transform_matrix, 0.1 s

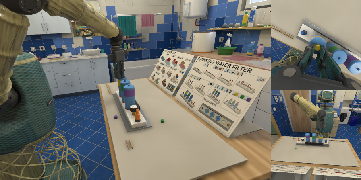R 619 57 186, 0 1 -100, 43 -90 0, 16. Base. Camera 671 -818 431, 4 93 -37, 100 -7 -5
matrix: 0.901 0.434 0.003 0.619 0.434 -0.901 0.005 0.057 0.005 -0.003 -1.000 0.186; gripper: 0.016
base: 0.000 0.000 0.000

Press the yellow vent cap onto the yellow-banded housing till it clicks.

matrix: 0.901 0.434 0.002 0.619 0.434 -0.901 0.002 0.056 0.003 -0.001 -1.000 0.187; gripper: 0.009
